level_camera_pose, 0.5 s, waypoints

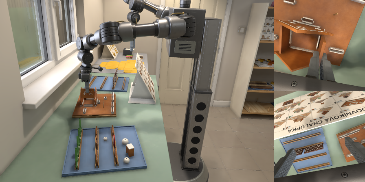R -20 291 1514, 0 100 0, -8 0 -100, 110. L -286 500 1199, 0 100 1, 11 0 -99, 5. Base. Camera 636, 1 38 92, 100 -3 0
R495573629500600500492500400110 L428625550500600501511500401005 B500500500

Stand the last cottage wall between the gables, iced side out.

L429630550500600500511500401000
